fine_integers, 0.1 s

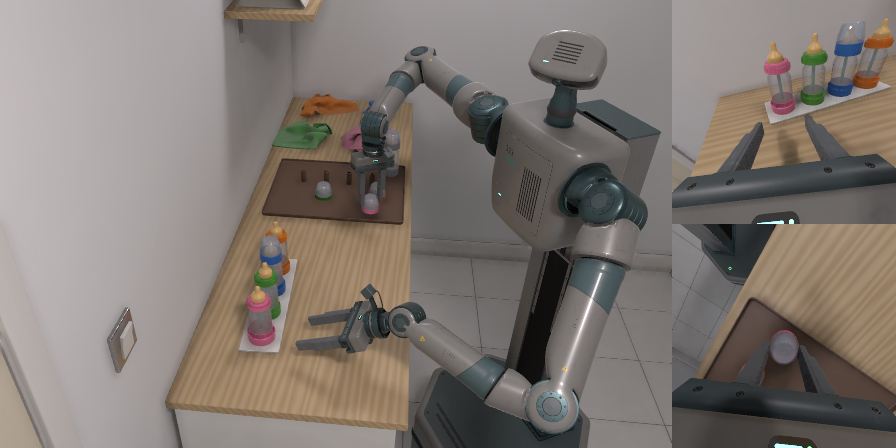R 314 -466 65, 0 -1 -100, 100 -2 0, 51. L 689 28 58, 71 -56 -42, -61 -79 0, 76. Base. Camera 1009 1047 1111, -29 -77 -57, -94 35 1
31390,-46642,6539,22362,22019,-62,5125,68908,2791,5806,22630,-7772,14376,7648,0,0,0

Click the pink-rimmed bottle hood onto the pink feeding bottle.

35736,-42779,10332,22352,22048,-85,4977,68933,2821,5783,22620,-7757,14372,7648,6,-22,-3
